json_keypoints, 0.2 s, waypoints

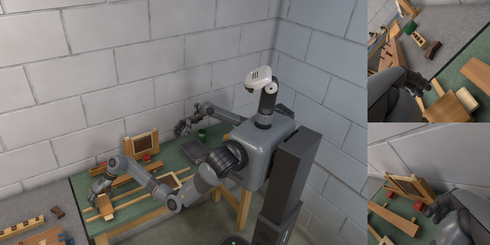R 554 -27 185, -29 81 -51, 93 11 -35, 62, tips 17 7 124, 27 86 124, 6 86 125, -16 86 121. L 564 508 67, -10 2 -99, -31 -95 1, 83, tips 16 3 124, 28 -97 125, 6 -96 125, -17 -97 121. Base. Camera -376 874 1180, 58 -58 -58, -71 -71 0
{"right": {"points": [588.7, -123.6, 245.7, 515.7, -31.2, 199.0, 591.4, -21.8, 170.3], "thumb": [16.8, 7.5, 123.8], "index": [27.1, 85.6, 124.4], "middle": [5.6, 85.5, 124.9], "ring": [-16.1, 86.0, 121.2]}, "left": {"points": [575.8, 505.8, 186.2, 547.6, 459.1, 67.4, 579.5, 557.4, 66.2], "thumb": [16.5, 3.3, 123.6], "index": [28.1, -96.8, 125.0], "middle": [5.6, -96.5, 124.7], "ring": [-17.1, -96.7, 121.4]}, "base": [0.0, 0.0, 0.000]}

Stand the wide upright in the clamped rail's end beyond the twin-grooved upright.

{"right": {"points": [588.8, -123.7, 245.6, 515.5, -31.2, 199.1, 591.7, -21.9, 170.1], "thumb": [17.0, 7.2, 123.6], "index": [26.8, 85.8, 124.4], "middle": [5.6, 86.3, 124.6], "ring": [-16.1, 85.8, 121.3]}, "left": {"points": [575.3, 503.9, 185.5, 545.3, 452.7, 66.8, 580.6, 560.1, 65.4], "thumb": [16.6, 8.5, 123.5], "index": [28.4, -101.4, 124.9], "middle": [5.6, -102.0, 124.5], "ring": [-17.6, -101.7, 121.3]}}
